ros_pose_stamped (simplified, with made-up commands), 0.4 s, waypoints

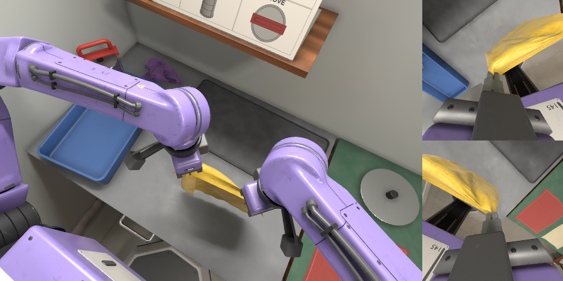R 379 -120 282, 0 1 -100, 77 -64 0, 2. L 363 57 279, -1 -1 -100, -63 -77 1, 3. Base. Camera 219 -79 798, 40 22 -89, 55 -84 4
right_pose: {position: {x: 0.3795, y: -0.1199, z: 0.2816}, orientation: {x: -0.904, y: -0.427, z: -0.003, w: 0.002}}
right_gripper: {position: 0.0019}
left_pose: {position: {x: 0.3635, y: 0.0570, z: 0.2788}, orientation: {x: 0.942, y: -0.336, z: -0.001, w: 0.004}}
left_gripper: {position: 0.0027}
base: {forward: 0.0000, left: 0.0000, turn_left: 0.000}

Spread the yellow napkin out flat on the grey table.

right_pose: {position: {x: 0.3794, y: -0.1180, z: 0.2808}, orientation: {x: -0.905, y: -0.425, z: -0.001, w: -0.002}}
right_gripper: {position: 0.0000}
left_pose: {position: {x: 0.3639, y: 0.0546, z: 0.2785}, orientation: {x: 0.942, y: -0.337, z: -0.003, w: 0.000}}
left_gripper: {position: 0.0000}
